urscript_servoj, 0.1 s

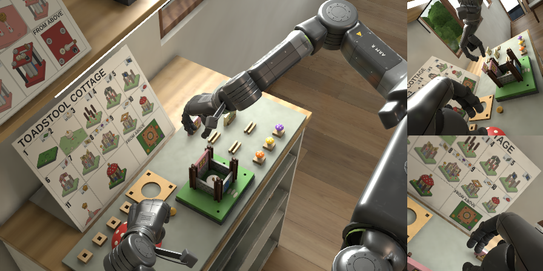R joints 103 26 -102 102 60 -74 84, 526 -46 1011, 3 1 -100, 100 0 3, 21, tips 15 29 124, 24 65 125, 7 65 125, -10 40 66, -21 39 59. L joints 86 78 -82 109 127 -50 -48, 430 254 1042, 13 -28 -95, -40 86 -31, 21, tips 15 -29 125, 24 -65 126, 7 -65 125, -10 -40 66, -22 -39 60. Torso joints 308. Base. Camera 41 686 2014, 35 -55 -76, -84 -54 0
servoj([1.7986, 0.4496, -1.7731, 1.7857, 1.0397, -1.2829, 1.4612]) # right
rq_move(200) # right
set_thumb([0.015, 0.029, 0.124]) # right
set_index([0.024, 0.065, 0.125]) # right
set_middle([0.007, 0.065, 0.125]) # right
set_ring([-0.010, 0.040, 0.066]) # right
set_little([-0.021, 0.039, 0.059]) # right
servoj([1.4994, 1.3657, -1.4316, 1.9004, 2.2186, -0.8640, -0.8402]) # left
rq_move(198) # left
set_thumb([0.015, -0.029, 0.125]) # left
set_index([0.024, -0.065, 0.126]) # left
set_middle([0.007, -0.065, 0.125]) # left
set_ring([-0.010, -0.040, 0.066]) # left
set_little([-0.022, -0.039, 0.060]) # left
set_torso([0.308])
set_base([0.000, 0.000, 0.0000])

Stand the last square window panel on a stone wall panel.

servoj([1.7498, 0.5206, -1.8002, 1.6947, 1.0280, -1.1729, 1.3411]) # right
set_index([0.024, 0.064, 0.125]) # right
set_middle([0.007, 0.064, 0.125]) # right
set_little([-0.021, 0.039, 0.060]) # right
servoj([1.4965, 1.3660, -1.4330, 1.8989, 2.2201, -0.8627, -0.8450]) # left
rq_move(199) # left
set_index([0.024, -0.064, 0.126]) # left
set_ring([-0.010, -0.041, 0.065]) # left
set_little([-0.021, -0.039, 0.059]) # left
set_torso([0.310])
set_base([0.000, 0.000, -0.0001])
